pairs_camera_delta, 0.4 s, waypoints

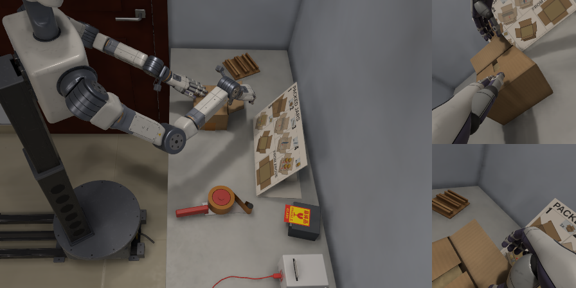R 100 -194 1828, -17 38 91, 87 -37 32, 70, tips 15 5 125, 21 89 125, 4 90 126, -13 90 122, -27 89 109. L -150 -211 1924, 6 57 82, -100 6 3, 30, tips 55 -104 74, 27 -144 97, 5 -155 101, -18 -145 98, -39 -121 88. Base. Camera 1550, 7 -58 -81

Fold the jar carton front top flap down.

R: position x=-13 y=+21 z=+16 rotation rx=+0.4 ry=+3.1 rz=+6.5 grip=+1 thumb thumb_x=+0 thumb_y=+0 thumb_z=+0 index index_x=+0 index_y=+0 index_z=+0 middle middle_x=+0 middle_y=+0 middle_z=+0 ring ring_x=+0 ring_y=+0 ring_z=+0 little little_x=+0 little_y=+2 little_z=-1 | L: position x=-3 y=+2 z=+3 rotation rx=-0.1 ry=-1.0 rz=+0.6 grip=-3 thumb thumb_x=+1 thumb_y=+0 thumb_z=+1 index index_x=+0 index_y=+0 index_z=-1 middle middle_x=-1 middle_y=+7 middle_z=+7 ring ring_x=+0 ring_y=+0 ring_z=+0 little little_x=-1 little_y=-2 little_z=-3 | base forward=+0 left=+0 turn_left=+0.0
